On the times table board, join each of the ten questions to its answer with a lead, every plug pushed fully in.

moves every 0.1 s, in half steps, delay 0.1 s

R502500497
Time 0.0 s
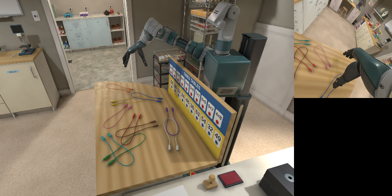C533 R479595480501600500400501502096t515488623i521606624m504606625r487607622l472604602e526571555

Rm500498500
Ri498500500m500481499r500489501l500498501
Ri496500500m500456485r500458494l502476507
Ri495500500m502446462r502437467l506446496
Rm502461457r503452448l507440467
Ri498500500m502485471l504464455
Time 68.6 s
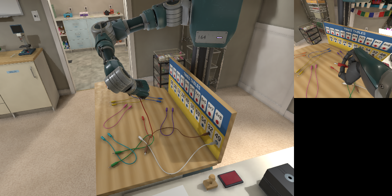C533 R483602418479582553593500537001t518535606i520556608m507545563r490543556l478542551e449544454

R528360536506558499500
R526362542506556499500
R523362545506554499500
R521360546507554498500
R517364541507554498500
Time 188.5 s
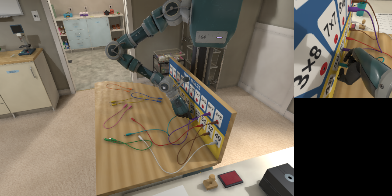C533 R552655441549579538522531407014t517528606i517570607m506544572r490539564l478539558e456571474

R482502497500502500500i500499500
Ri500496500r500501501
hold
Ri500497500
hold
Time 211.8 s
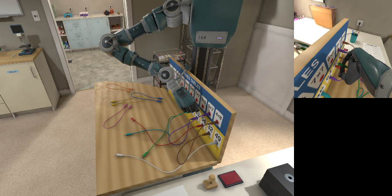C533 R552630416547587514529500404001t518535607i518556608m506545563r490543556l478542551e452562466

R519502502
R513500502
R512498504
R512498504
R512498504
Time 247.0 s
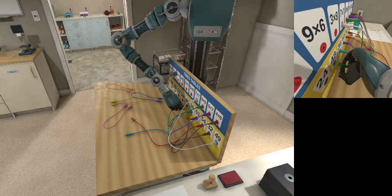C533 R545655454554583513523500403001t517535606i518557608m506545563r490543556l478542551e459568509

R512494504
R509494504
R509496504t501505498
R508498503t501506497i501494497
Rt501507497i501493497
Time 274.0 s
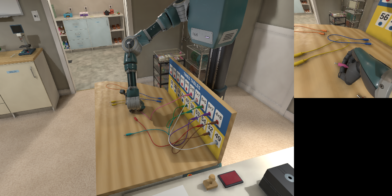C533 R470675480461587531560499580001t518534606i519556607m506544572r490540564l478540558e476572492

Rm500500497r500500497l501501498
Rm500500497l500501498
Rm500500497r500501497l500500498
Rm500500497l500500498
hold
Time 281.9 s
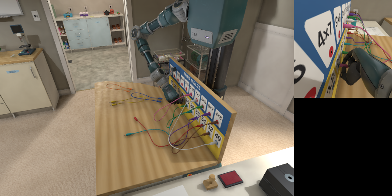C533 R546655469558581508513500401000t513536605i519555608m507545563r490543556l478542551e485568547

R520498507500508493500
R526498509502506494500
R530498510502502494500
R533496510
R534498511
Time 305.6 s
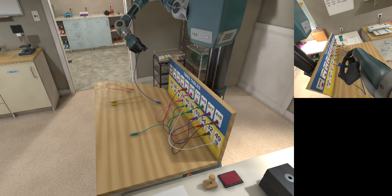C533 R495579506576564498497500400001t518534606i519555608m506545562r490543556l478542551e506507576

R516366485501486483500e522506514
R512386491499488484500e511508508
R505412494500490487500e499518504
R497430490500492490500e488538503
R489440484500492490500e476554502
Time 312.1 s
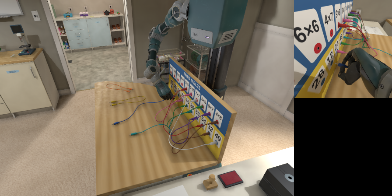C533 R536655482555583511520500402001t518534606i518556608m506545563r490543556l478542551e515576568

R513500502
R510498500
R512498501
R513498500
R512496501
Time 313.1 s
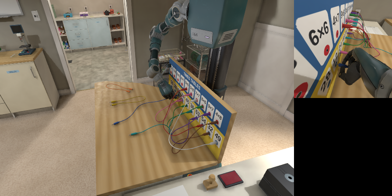C533 R540655483555583510518500402001t517534606i519556608m506545563r490543556l478542551e516574570

R512500501501506498500t503517490i504484489m500500501r500500501
R518500503502510494500t503521487i504480486r500499500
R524500505502512491500t504521487m500500499r500500499
R528498506502512491500t504522486i505480485
R534498508502510494500
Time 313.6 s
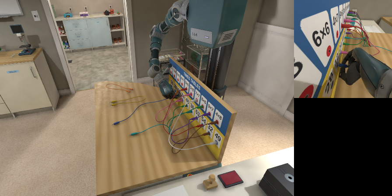C533 R541655484559581507511500401000t516535606i519556608m506545563r490543556l478542551e517573571

R538498509502508494500i505479485
R537498508
hold
R520500503500494500500
R508502496500490503500
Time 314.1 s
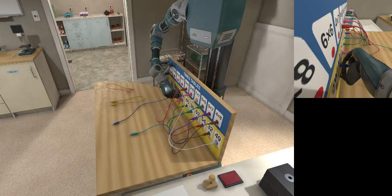C533 R543654485561579504506500400000t513536605i518556609m506545563r490543556l478542551e518572573

R505502496
hold
hold
R508502499500500500500
R501500498
hold
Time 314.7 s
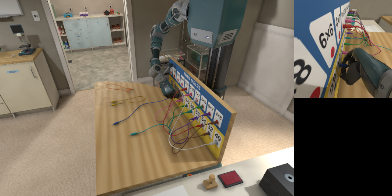C533 R543655484559580507511501401000t514536605i519556608m506545563r490543556l478542551e518573571

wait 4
R501500498
hold
Rt506522486i505478484
Rt505519489i504482487m500500501r500500501
Rt504509496i502493494m500499506r500499502l500500502
Rt503497500i499506498m500501508r500499505l501497505
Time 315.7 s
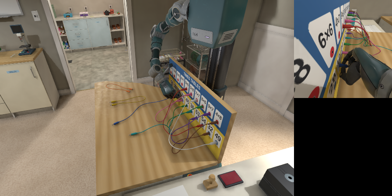C533 R543655484559580507511500401000t515535606i519556609m506545563r490543556l478542551e517573571

Rt502493500i498510499m500499509r500498508l501498504
Rt502491501i498511500m500500506r500498507l500499502
Rt501494501i499506501m500500502r500499506l500500502
Rt501498500i500501500m500500502r500500504
Rt500501500r500500503l500500502
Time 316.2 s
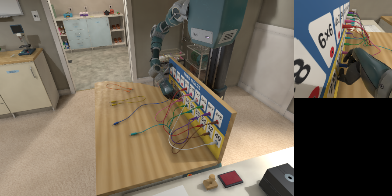C533 R542655484559580507511500401013t517527607i517567608m507544573r490540566l478540556e517573571

R495492496m499500502l500500502
R483482492m499500502
R461464488500494500500m500500501
R440450487500484500500r500500498
R427444490499466502500m500500499
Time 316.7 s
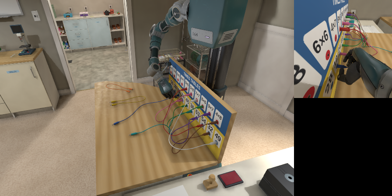C533 R539651483559580507512500401012t518528607i518566608m506543575r490540568l478539559e515571571

R426446494499446502500
R430450500499432504500
R433452502499428504500
R435454503500428503500
R436454504499428502500
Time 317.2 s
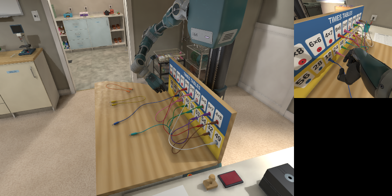C533 R519637483548582532555500417012t517528607i518566607m506543574r490540567l478539559e502575560

R436456504499428502500
R436460504499428502500e440498427
R436468504499428502500e432476431
R435476506499428502500e430458437
R436484504499428502500e436452439
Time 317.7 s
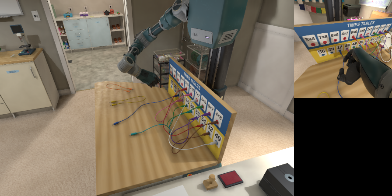C533 R501627485519583552594500466012t517528607i518566607m506543574r490540567l478539559e488577541

R436490504499428502500e442450444
R438500506497428500500e450448447
R437508507497430500500e456446452
R437520507497430500500e464448455
R437530507497430500500e468450456
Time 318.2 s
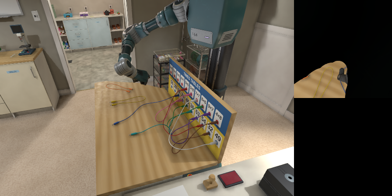C533 R482626487485585551596500529012t517528607i518566607m506543574r490540567l478539559e473563527

R437540507498430499500e474456458
R437548507498430499500e484474468
R437558507497428498500
R438566508498428496500
R438572508500430497500
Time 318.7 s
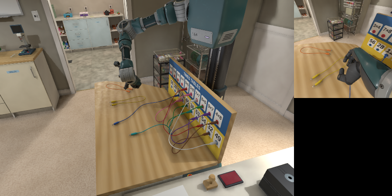C533 R464637488459586530560500580012t517528607i518566607m506543574r490540567l478539559e468555518

R438574506498430499500
R436574504497428498500
R437574507498428496500
R443568509500436497500
R451556508500448497500
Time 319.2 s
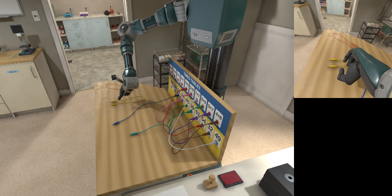C533 R446656488452588500500500600012t517528607i518566607m506543574r490540567l478539559e469558517

R462542504498462499500
R475528503498474499500
R489516502500484500500
R497506500500494500500
hold
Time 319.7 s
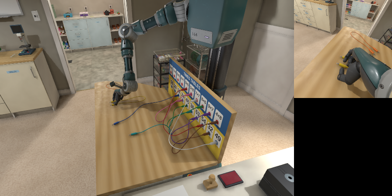C533 R436666489456588486468499595012t517528607i518566607m506543574r490540567l478539559e470560519

hold
hold
R504504505500504500500
R503512512499508502500
R502520511
R501524506
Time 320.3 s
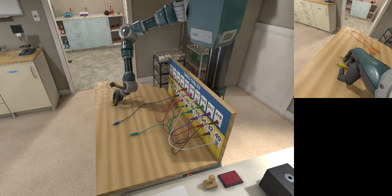C533 R436668490455588486470500595012t517528607i518566607m506543574r490540567l478539559e470561518

R502524501
R503520500
R503514500
R503512500
R503508500t500505500i500495500
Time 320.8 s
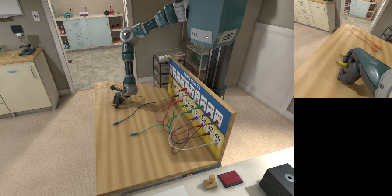C533 R436674491455588486471500596012t517528607i518566607m506543574r490540567l478539559e472565516

hold
hold
Ri500495500
R503504500
Rt499502500i500495500
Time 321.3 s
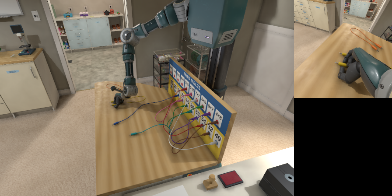C533 R436675491455588486471500596005t518533606i518561608m506543574r490540567l478539559e472565516

R503504500t499503500i500495500
R503506500i500500501
Rt500502499i501498499r500500499
Rt500505497i501494497m500500497r500500497l501500498
R503504500t500509496i501491496
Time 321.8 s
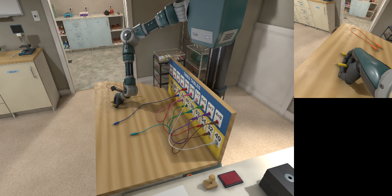C533 R436675491454588486471500596001t518534606i519558607m506543574r490540566l478539559e472566516

Rm500500497r500500497l501500497
R503504500m500500497r500500497
Ri501492496m500500497r500500497l500500498
Rm500500497r500500497l500500498
R503506500
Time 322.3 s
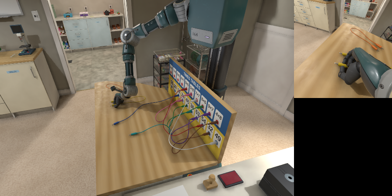C533 R436675491454588486471500596000t518535606i519556607m506543569r490540561l479540555e472566516

Rm500500497r500500497l500501498
hold
Rm500500497r500501498l500501498
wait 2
R503498500m500502499r499501499l500501499
R504486498
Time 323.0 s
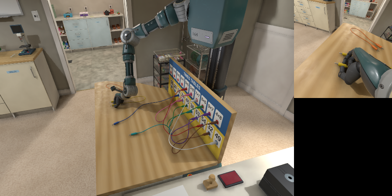C533 R436675491454588486471500596000t519535606i519556607m506543564r491541557l479541552e472566516

R506466499500502500500
R507448498500504500500t500506497i501494498r500502499
R518440496500516500500t500503498i501497499
R533440493500532500500t500504498i501495498
R550448488500548500500t500505497i501494497
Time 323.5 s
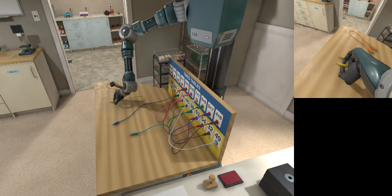C533 R438666491454588488476500597001t518535606i519557608m506545563r490543556l478542551e470560519

R559462485502558501500t501507497
R565470481502564501500i501493496
R566474482500566500500t501509496i502492496
R566474482500566500500
R566474482500566500500t501510495i502491495
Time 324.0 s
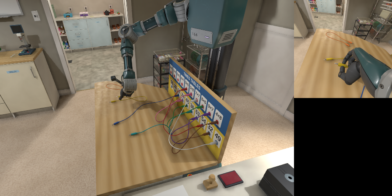C533 R452656488454588512526501597001t518535606i519556607m506545563r490543556l478542551e470561516

R566474482500566500500
R565474484500566500500e502508494
R565476484500566500500
R563474483502566501500
R564476486501566498500
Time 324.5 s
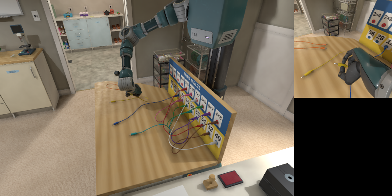C533 R468649485468588535575501566001t518535606i520556607m506545563r490543556l478542551e471564514

R564476486500564500500
R564476486500564500500
R565476484500566500500
R564478486501566498500
R564478486500566500500e511494551
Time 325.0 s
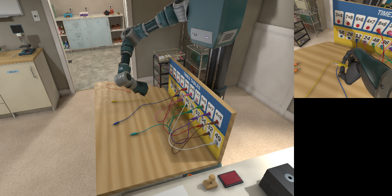C533 R485643481493588548599501514001t518535606i520556607m506545563r490543556l478542551e473566522

R564478486498566499500e512490557
R564478486498566499500e517488563
R564480486498566499500
R564480486500566500500
R564480488500566500500
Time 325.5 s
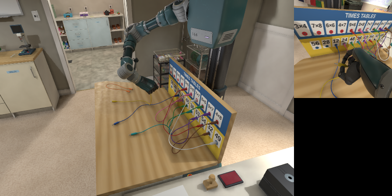C533 R502637478520588544590500457001t518535606i520556607m506545563r490543556l478542551e477564536

R564480488500566500500
R565480487498566499500
R564480486498566499500
R566482490500562500500
R569486492500556500500
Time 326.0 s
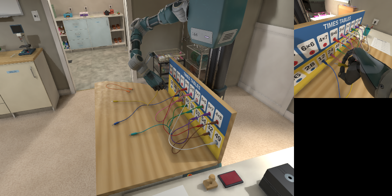C533 R519631474542587526552500414001t518535606i520556607m506545563r490543556l478542551e485558554

R570492498497544500500
R565498504497528500500
R554500506500514500500t502507497i499494497
R536502505t502504498i499496498
R522502501e498494503
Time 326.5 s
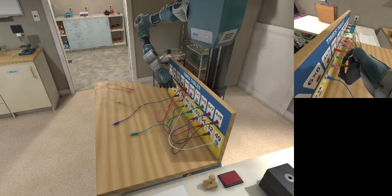C533 R535630473548587510521500402001t519535606i520556607m506545563r490543556l478542551e491554563

R512502501t500505498
R506500499r500500501
hold
hold
hold
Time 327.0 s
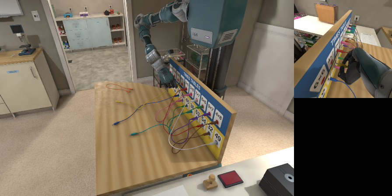C533 R537630474548587510521500402001t519534606i519556607m506545563r490543557l478542551e491554563

R510500500497498510500
R516498499495496516500
R517498501496498515500
R514498501
R512500501
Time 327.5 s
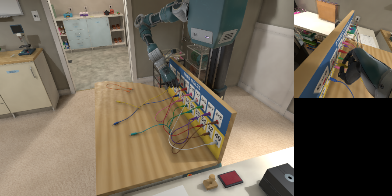C533 R539630474541591509522500403001t519534606i519556607m506545563r490543557l478542551e492554564

R512500501
R512500501
R512500501
R510500500m500500501
Rt501506497i501495497r500500499
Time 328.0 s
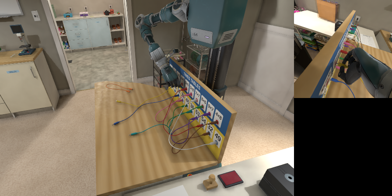C533 R541630474540591509522500402001t519535606i519556607m506545563r490543557l478542551e492555564

Rt501507497i501494497
Rt501508496i501493496m500500499
Rt501509496i501492496
Rt502510496i502491496
hold
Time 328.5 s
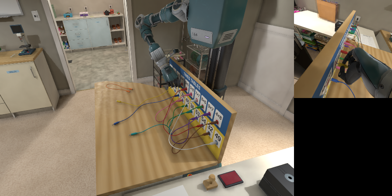C533 R541630474540591509522500402001t518535606i519556607m506545563r490543556l478542551e492555564

R509500502500502500500t502515492i503486492m500500501l500500501
R515500504500510500500t503521487i504481486
R522500507500514500500t503521486i504480486
R528500506500516500500t504522486
R531498506501514498500m500500499l501500499
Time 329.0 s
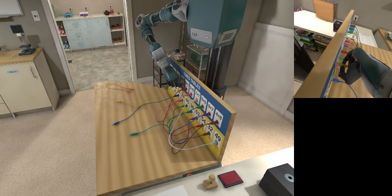C533 R542630475540591507517500401000t518536606i519556608m506545563r490543556l478542552e494554566

R535498507501512498500
R537498508500508500500
R534498508500506500500t505521486
R524498505500500497500
R507500498500490497500
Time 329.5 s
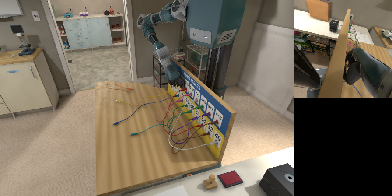C533 R545630476540591503508500400000t513537605i519556608m506545562r490543556l478542551e497554569

R499500494501488498500
hold
hold
hold
hold
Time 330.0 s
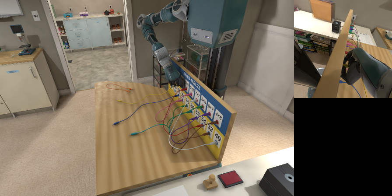C533 R545630476541591505513500401000t513537605i519556608m506545562r490543556l478542551e495554567

hold
hold
hold
hold
hold
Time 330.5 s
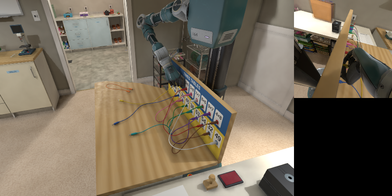C533 R545630476541591505513500401000t514537606i519556608m506545562r490543556l478542551e495554567

Rt504516491i503484490
Rt501506497i501494497
Rt500499500i499500500
R503500500t500499500i499501500
Rt501498500i500502500
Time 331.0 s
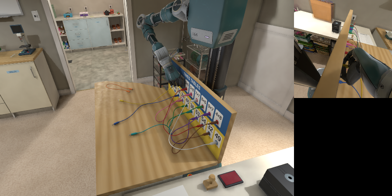C533 R545630476541591505513500401001t513535606i518557608m506545562r490543556l478542551e495554567

Rt501497500i500502499
Rt501494500i499506499m500499502r500499502l500499501
Rt502493500i499509499m500499506r500497503
Rt502496500i499506500r500498506l500499504
Rt503499501m500500506l500499503
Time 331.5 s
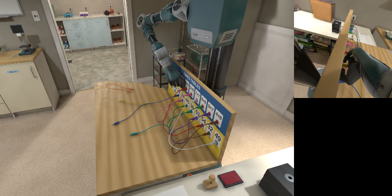C533 R545630476541591505513500401012t515528606i517566607m506544567r490540558l478541552e495554567

R500498497m500500506r500500503l501499506
R488486493r500500502
R469474491500498500500m500500503r500500502l500499504
R443464489500490500500r500500502l500500502
R422462493502478501500r500500502l500500501
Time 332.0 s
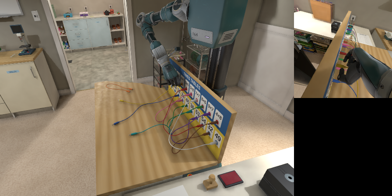C533 R540626475541591506514500401012t517528607i517567608m506544574r490540564l479539559e494552567

R410476502500458500500r500500502
R407492510501442498500
R406500514501432496500
R404502517501428496500
R403504519502426497500
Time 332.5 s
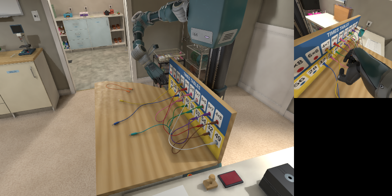C533 R516622477535591523556500417012t517528607i517567608m506544574r490540566l479539560e487550561

R404506520504426498500
R407514520504426498500e457522422
R410520522504426501500
R413528525504426501500
R418534525506426502500
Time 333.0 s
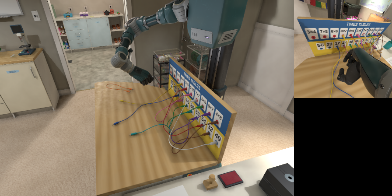C533 R490625483515590541595499467012t517528607i517567608m506544574r490540566l479539560e477556543

R421544525506426502500
R424550528505426504500
R427560530505426504500e487512448
R431566531505426504500e491512453
R434574530505426504500e496514459
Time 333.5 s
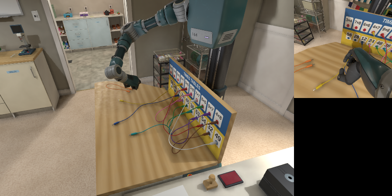C533 R468638490486589544595499531012t517528607i517567608m506544574r490540566l479539560e472560527

R436578532502426504500
R436580532502424504500
R437580533502426504500
R445572529502436504500
R455560523500448503500
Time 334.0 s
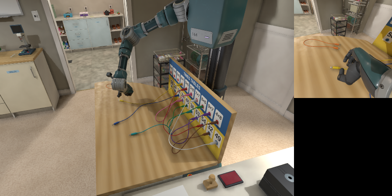C533 R450657498461587529558499582012t517528607i517567608m506544574r490540566l479539560e472564520

R467546517500462503500
R479532511500474503500
R491518506500486503500
hold
hold
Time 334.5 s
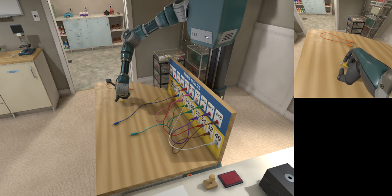C533 R442666501454587519536499593012t517528607i517567608m506544574r490540566l479539560e473567519

hold
R508500503
R518506509499504502500
R524510511499506502500
R523510510499506502500
R517512508
